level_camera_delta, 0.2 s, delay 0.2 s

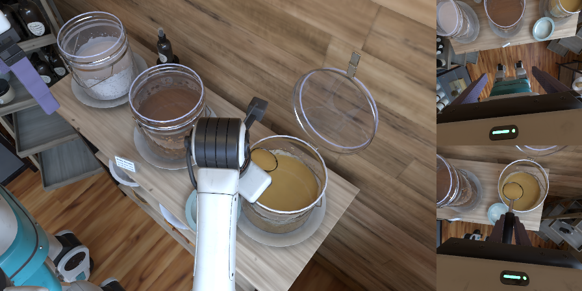R 13 611 275, 10 97 23, 74 8 -67, 26. L -343 437 384, 0 100 0, 75 0 -66, 128. Camera 886, -4 86 51, 100 4 0

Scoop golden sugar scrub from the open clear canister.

R444518479502494504474 L499500500
